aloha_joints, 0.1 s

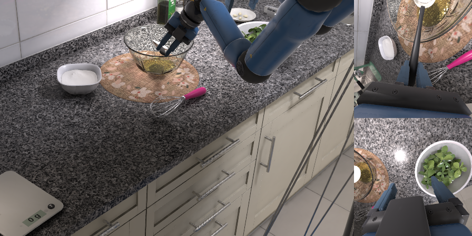R joints 9 30 90 -3 -106 10, 632 -313 221, 22 -8 -97, -34 -94 0, 94. L joints -25 27 80 -27 -88 140, 650 64 178, 46 28 -84, -73 -41 -54, 22. Torso joints 845. Camera -471 1336 1067, 53 -64 -56, -74 -66 6
[-0.430, 0.480, 1.401, -0.468, -1.540, 2.451, 0.24, 0.155, 0.524, 1.564, -0.049, -1.851, 0.171, 1.00, 0.845]

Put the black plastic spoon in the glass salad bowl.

[-0.500, 0.443, 1.381, -0.668, -1.442, 2.410, 0.00, 0.155, 0.524, 1.564, -0.049, -1.851, 0.171, 1.00, 0.845]
